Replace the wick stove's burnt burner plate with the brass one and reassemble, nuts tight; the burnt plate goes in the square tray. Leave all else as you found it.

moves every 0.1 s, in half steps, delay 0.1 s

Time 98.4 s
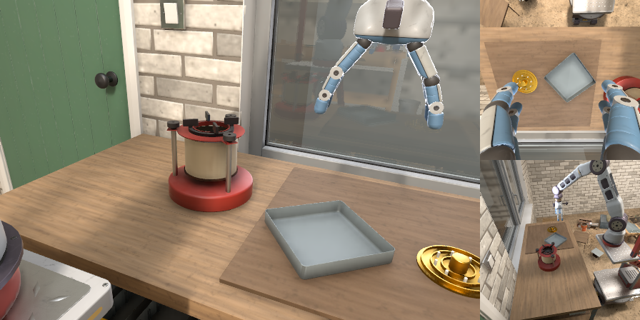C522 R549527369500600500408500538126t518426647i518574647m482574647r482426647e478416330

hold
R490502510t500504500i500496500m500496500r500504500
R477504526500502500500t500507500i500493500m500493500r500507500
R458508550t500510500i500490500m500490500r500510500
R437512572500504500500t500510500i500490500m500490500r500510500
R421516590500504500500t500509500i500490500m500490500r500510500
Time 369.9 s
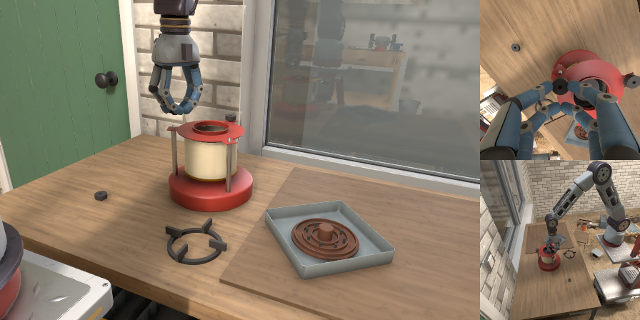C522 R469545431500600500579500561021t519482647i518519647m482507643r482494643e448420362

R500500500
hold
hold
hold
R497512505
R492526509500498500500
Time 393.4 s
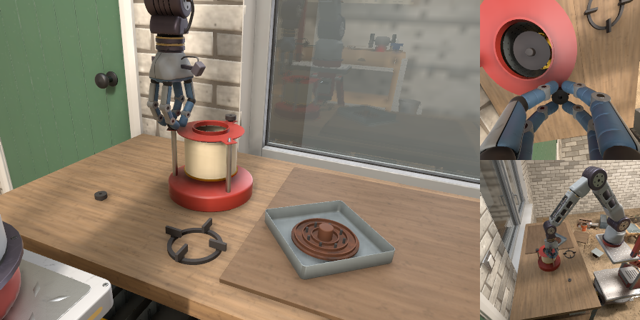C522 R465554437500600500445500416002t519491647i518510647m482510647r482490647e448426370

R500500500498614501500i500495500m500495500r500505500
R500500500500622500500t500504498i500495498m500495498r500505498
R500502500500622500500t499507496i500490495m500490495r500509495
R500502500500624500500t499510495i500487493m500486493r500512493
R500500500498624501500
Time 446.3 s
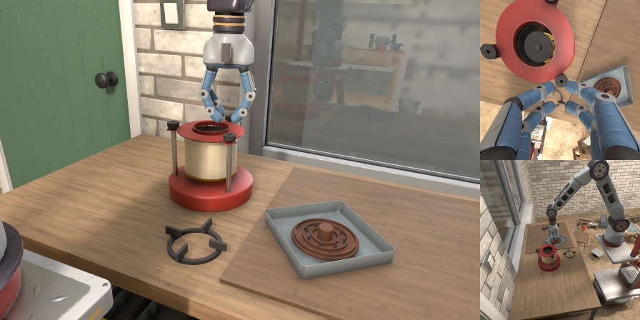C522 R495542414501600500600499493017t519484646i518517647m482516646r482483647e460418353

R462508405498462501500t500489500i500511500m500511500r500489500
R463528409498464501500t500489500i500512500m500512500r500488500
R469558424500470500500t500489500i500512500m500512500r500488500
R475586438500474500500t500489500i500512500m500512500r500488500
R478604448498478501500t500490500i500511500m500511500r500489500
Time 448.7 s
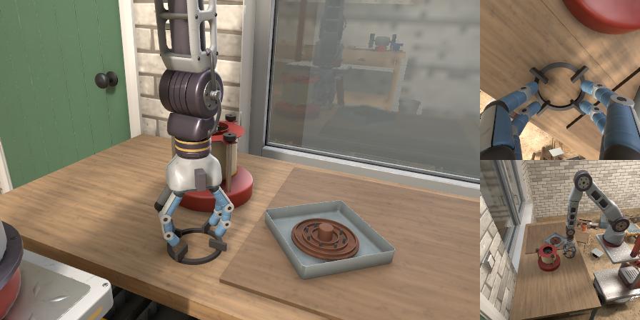C522 R482590383500600500593500536065t519459646i518540647m482541646r482459647e473433369

R499516498
hold
R500500500
Rt500502500i500498500m500498500r500502500
Rt500505500i500495500m500495500r500505500
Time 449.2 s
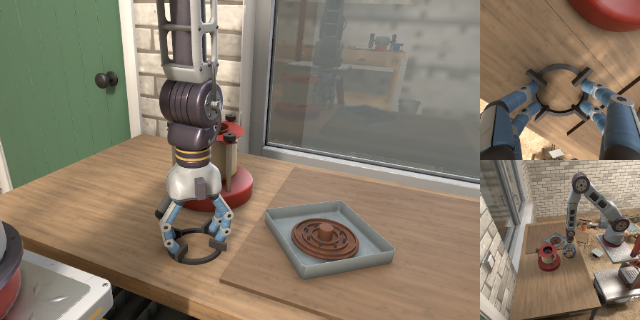C522 R482593383500600500593500536065t519459646i518540647m482541646r482459647e474436371

hold
Rt500505500i500495500m500495500r500505500
Rt500505500i500495500m500495500r500505500
Rt500505500i500495500m500495500r500505500
Rt500505500i500495500m500495500r500506500
Rt500499500i500495500m500495500r500506500
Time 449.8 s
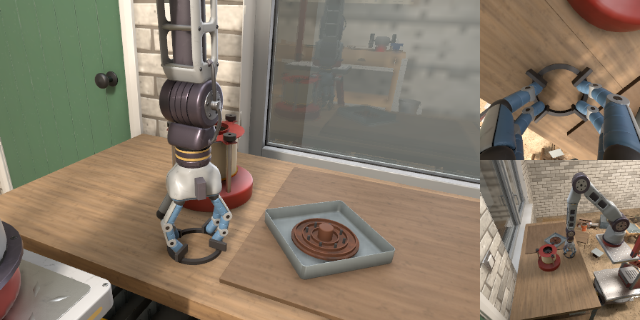C522 R482593383500600500593500536050t518467647i518533647m482533647r482467647e474436371

Rt500501500i500499500m500499500r500501500
Rt500508498i500489497m500489498r500511497
Rt500517496i500478494m500479494r500522493
Rt500522494i500470490m500471491r500530490
Rt500520494
Rm500473491
Rm500473491r500527491
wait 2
R500482500
R500466500
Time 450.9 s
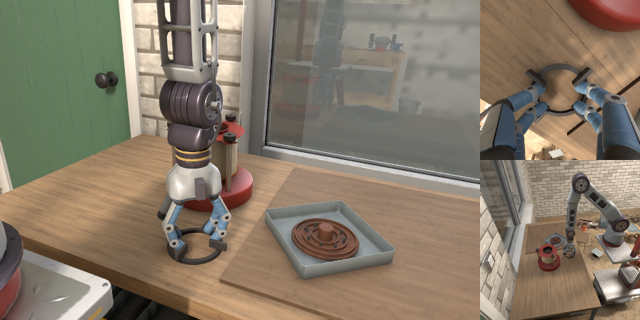C522 R482593383500600500593500536043t517471646i518530646m482530646r482471646e474437371

R500456500
R500458500
R500472500
hold
hold
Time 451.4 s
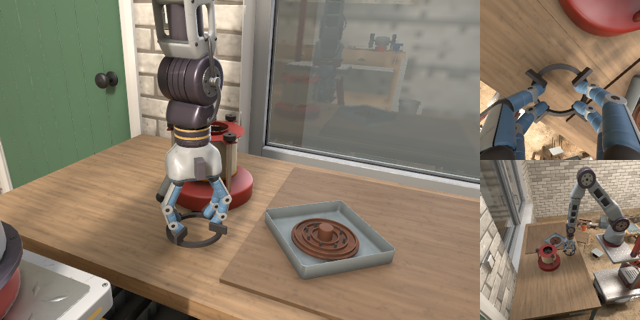C522 R482584383500600500593500536043t517471646i518530646m482530646r482471646e470429365

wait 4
R500500500
hold
hold
hold
R500480500
R501456502501498502500
R501426507501492502500
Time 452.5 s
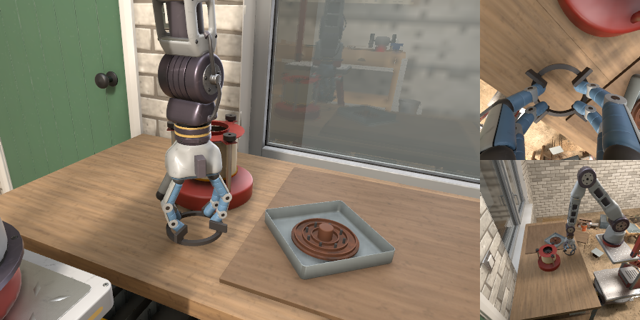C522 R482582383500600500593500537043t517471646i518530646m482530646r482471646e470428364

R501406514500484500500i499472491m499473491r499527491
R500390526500470500500i499472491m499473491r499527491
R502388534500458500500i499472491m499473491r499527491
R502396544500448500500i499473491m499473491r499527491
R503412552500440500500i499473491m499473491r499527491
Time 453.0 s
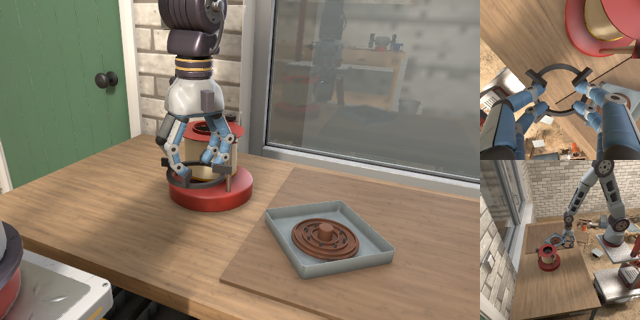C522 R483556389500600501581500559043t517471646i518530646m482530646r482471646e457414347

R505442563500426500500i498473491m498473491r498527491
R505470573499412498500i498472491m498473491r498527491
R506490580499406498500i498472491m498473491r498527491
R506496580500404500500t502518494i498473490m498473490r498527491
R506498580500404500500i498473490m498473490r498527491
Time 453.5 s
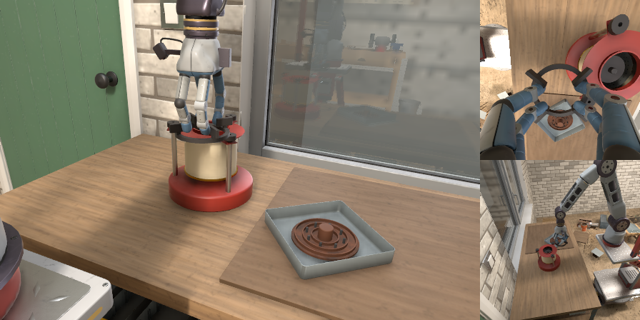C522 R484545407500600500518500598043t517471646i518530646m482530646r482471646e454413347

R506496580500404500500i498473491m498473491r498527491
R505496579500404500500i498473491m498473491r498527491
R506496577500406500500i498473491m498473491r498527491
R504496572500416500500i498473491m498473491r498527491
R504498562503428500500i498473491m498473491r498527491
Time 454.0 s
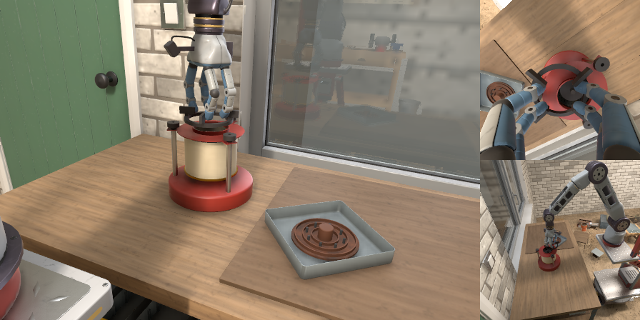C522 R486544428500600499436501577043t518470646i518530646m482530646r482471646e456421360

R502498544503448500500i498473491m498473491r498527491
R501498527500466500500i498473491m498473491r498527491
R500498513500484500500i498473491m498473491r498527491
R501498504i498473491m498473491r498527491
Ri498473491m498473491r498527491
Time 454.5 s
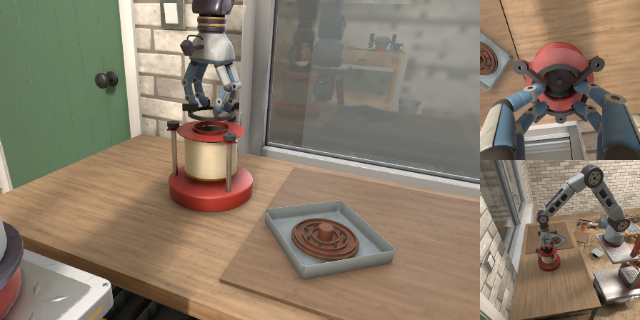C522 R486544437500600500414500551043t518470646i518530646m482530646r482471646e457425366

Ri498473491m498473491r498527491
Ri498473491m498473491r498527491
Ri498473491m498473491r498527491
Ri498473491m498473491r498527491
Ri498473491m498473491r498527491
Ri498473491m498473491r498527491
Ri498473491m498473491r498527491
R500500500i498473491m498473491r498527491
R499512498500498500500i498473491m498473491r498527491
R499524498i498473491m498473491r498527491
R499530498i498473491m498473491r498527491
R500530500i498473491m498473491r498527491
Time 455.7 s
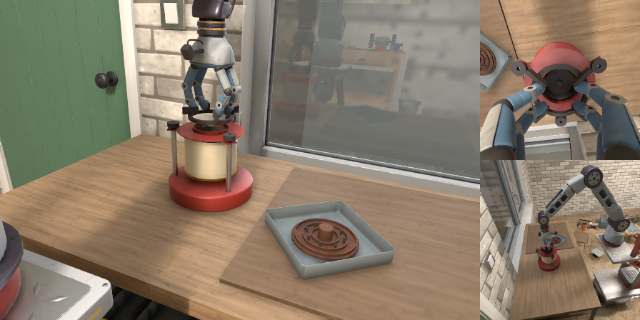C522 R486547437500600500414500550043t518470646i518530646m482530646r482471646e457426367

R500526500i498473491m498473491r498527491
R500520500i498473491m498473491r498527491
R500510500i498473491m498473491r498527491
Ri498473491m498473491r498527491
Ri498473491m498473491r498527491
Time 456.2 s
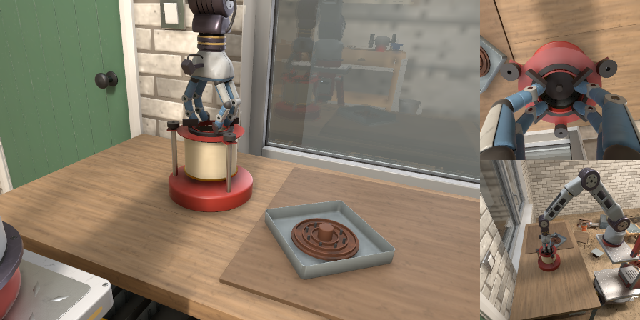C522 R486553436500600500414500550043t518470646i518530646m482530646r482471646e458428370

Ri498473491m498473491r498527491
Ri498473491m498473491r498527491
Ri498473491m498473491r498527491
R500502500t501514496i498479494m498479494r498521494
Rt500505499i499493499m499493499r499507499
Rt500499500i500500501m500500501r500500501
Ri500501500m500501500r500499500
Rt500499500
Ri500500499m500500499r500500499
Rt500497500i500502500m500502500r500498500
Rt501493500i500507500m500506500r500493500
Rt501492500i500507500m500507500r500492500
Rt501496500r500494500
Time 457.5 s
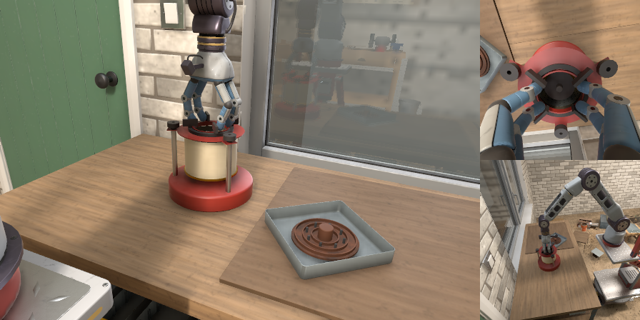C522 R486553437500600500414500550056t518464646i518535646m482535646r482465647e458428370

Ri500502500m500502500r500498500
hold
Ri500499500r500501500
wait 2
R500484500
R500466497t500498500i500502500m500502500r500498500
R498442491t500495500i500506500m500506500r500494500
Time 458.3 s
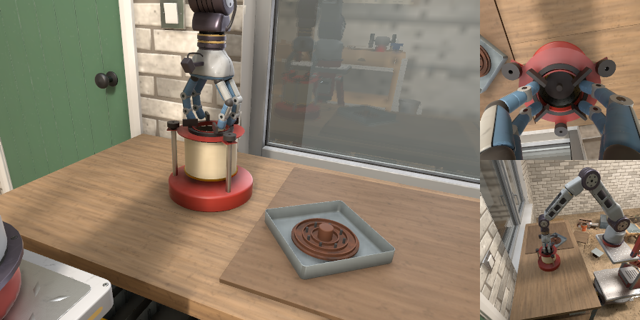C522 R486551436500600500414500550061t519461646i518538646m482538646r482462647e458428370

R492426481t500491500i500509500m500509500r500491500
R481422454t500490500i500511500m500511500r500489500
R471432433t500489500i500512500m500511500r500488500
R468442426t500489500i500512500m500512500r500488500
R471450433t500489500i500512500m500512500r500488500
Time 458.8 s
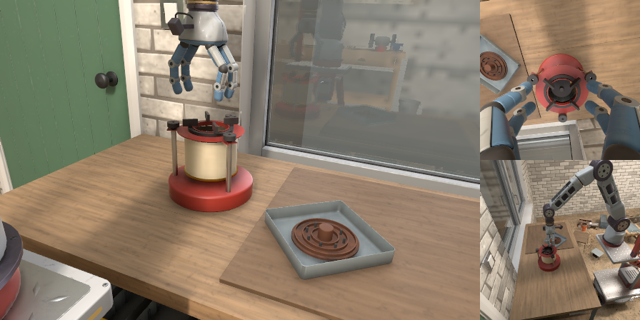C522 R482533426500600500414500550087t519448646i518551647m482551646r482448647e453417356

R480464450t500489500i500512500m500512500r500488500
R488476466t500489500i500512500m500512500r500489500
R495490484t500489500i500512500m500511500r500489500
R498496494t500490500i500510500m500510500r500490500
hold
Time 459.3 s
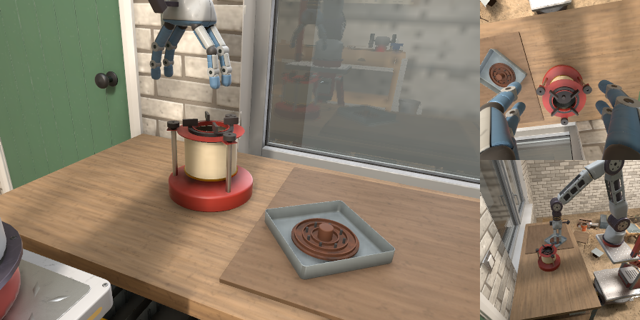C522 R478526416500600500414500550124t519430646i518570647m482570646r482430647e447410343

Ri500502500
hold
hold
hold
hold
